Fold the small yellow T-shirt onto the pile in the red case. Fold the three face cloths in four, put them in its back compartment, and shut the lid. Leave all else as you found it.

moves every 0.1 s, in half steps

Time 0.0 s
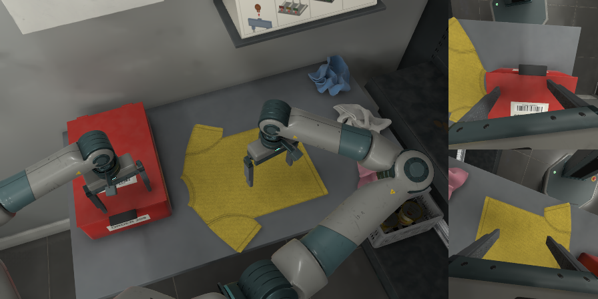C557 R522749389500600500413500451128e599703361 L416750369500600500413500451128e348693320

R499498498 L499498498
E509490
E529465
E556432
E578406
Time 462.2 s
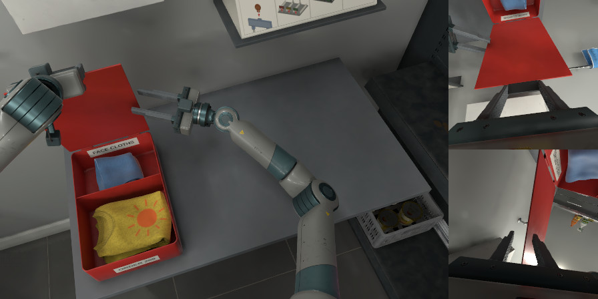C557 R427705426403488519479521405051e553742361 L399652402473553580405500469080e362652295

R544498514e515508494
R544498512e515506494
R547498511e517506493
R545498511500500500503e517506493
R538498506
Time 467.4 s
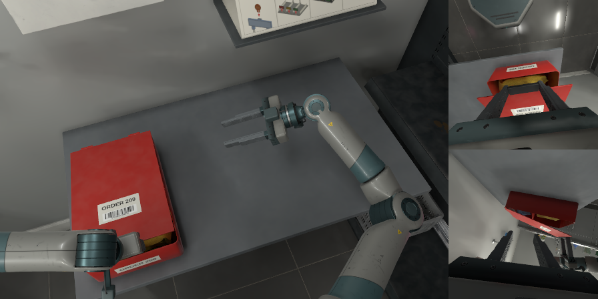C557 R489722406406532493512513402057e598728344 L425739326489595530405499469080e348672295

L498522493496502494500
L498528493494502494500
L498532493494502494500
L498534493494502494500
L500536494494502494500
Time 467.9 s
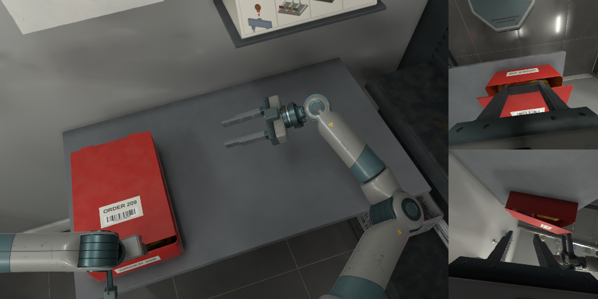C557 R489722406406532493512513402057e598728344 L425745325491596526405500469080e347677296

L500536494494502494500
L499536496494502494500
L499532496494502494500
L499528496
L499520497495502496500
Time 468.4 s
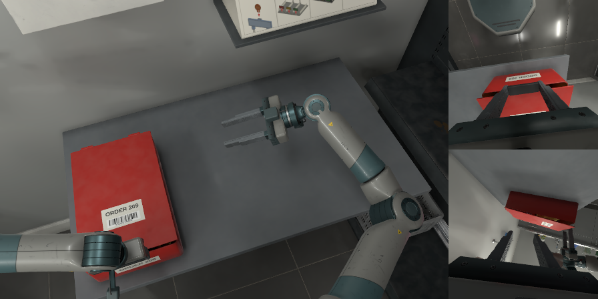C557 R489722406406532493512513402057e598728344 L425752324493597523405500469080e346683298

L499512497e492512498
Le493504496
hold
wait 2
L499500497
L499502497
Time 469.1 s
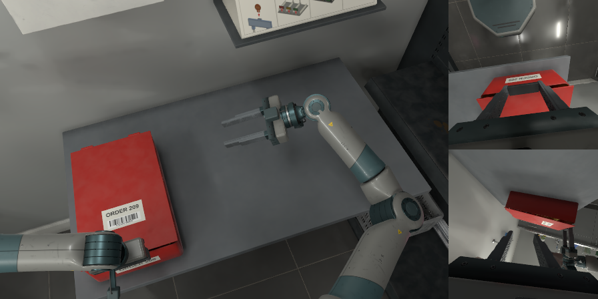C557 R489722406406532493512513402057e598728344 L425753324493597521405500469080e346684298

L499506497
L499508497
L499508497497502497500
L499508497
L499506497
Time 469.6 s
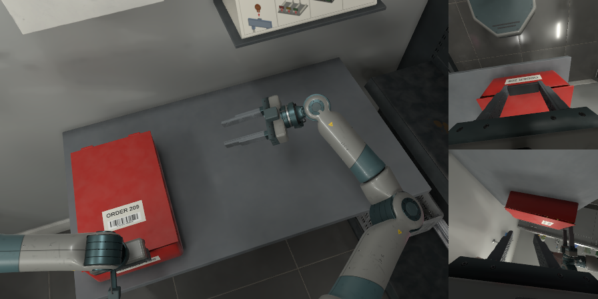C557 R489722406406532493512513402057e598728344 L425755324493598521405500469080e346685298

L499508497
L499506497
L501508498
L501508498497502497500
L501508498
